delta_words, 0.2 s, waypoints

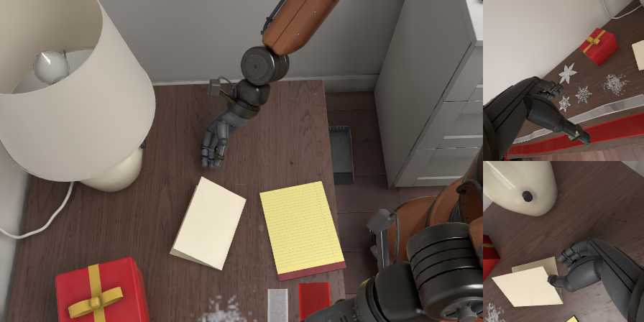R -98 876 428, -23 37 -90, -51 75 43, 28, tips 13 19 104, 18 60 105, 3 60 105, -10 60 102. L 69 655 83, 0 100 0, 92 0 39, 81, tips 13 10 103, 18 -89 104, 3 -89 105, -11 -90 102. Camera 1693, -4 90 44, 100 5 0

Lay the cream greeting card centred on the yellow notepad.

R left 1 near 2 open 1t501500500i500500500m500500501r500500500 L right 0
